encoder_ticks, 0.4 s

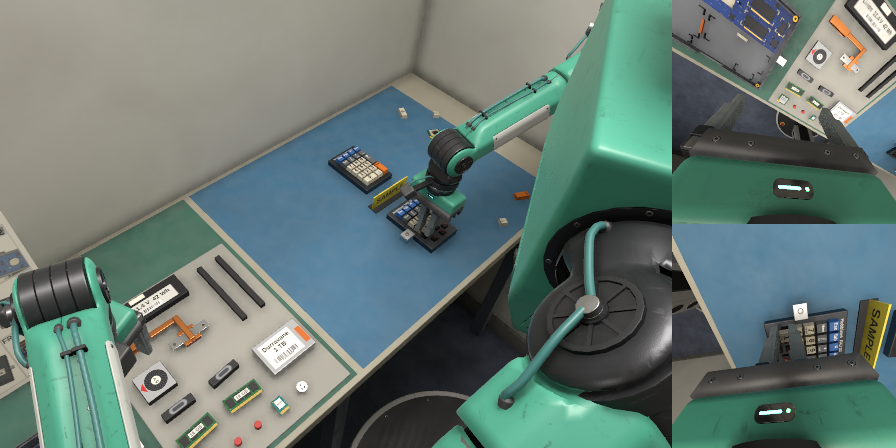R joints -12 59 -39 122 35 -67 -16, 280 -311 56, 3 8 -100, 91 -41 0, 14. L joints 46 50 -52 103 64 -97 42, 560 309 257, 0 0 -100, 0 -100 0, 110. Torso joints 871. Base. Camera 214 486 943, 21 -62 -76, -92 -39 6
1915,2722,1602,3438,2448,1291,1864,14,2567,2612,1457,3218,2775,945,2529,110,871,0,0,2048

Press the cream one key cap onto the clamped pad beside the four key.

1916,2713,1597,3422,2442,1300,1857,0,2567,2612,1457,3218,2775,945,2529,110,871,0,0,2048
